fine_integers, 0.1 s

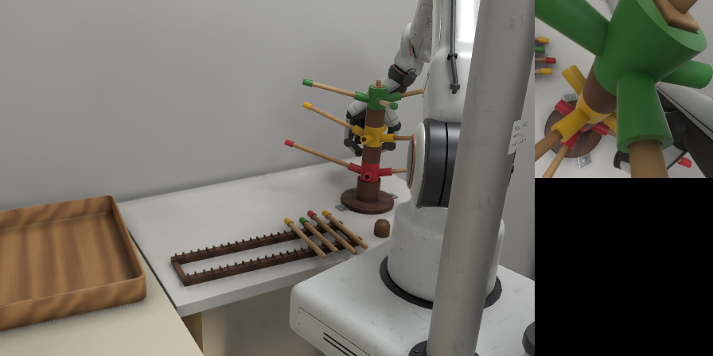R 529 -411 94, -16 -11 -98, 86 48 -20, 0, tips 22 54 155, 35 78 158, 9 64 90, -15 61 79, -31 59 72. Base. Camera -327 658 617, 70 -59 -40, -64 -77 2
52949,-41098,9435,-15390,-26263,2750,0,2200,5382,15481,3535,7821,15807,922,6412,8956,-1460,6104,7943,-3135,5943,7245,0,0,0

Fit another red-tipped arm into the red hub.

52109,-40041,9071,-15383,-26145,2632,0,2791,6978,14663,2913,6112,14672,922,6409,8851,-1478,6120,7885,-3038,5881,7333,-19,2,-2
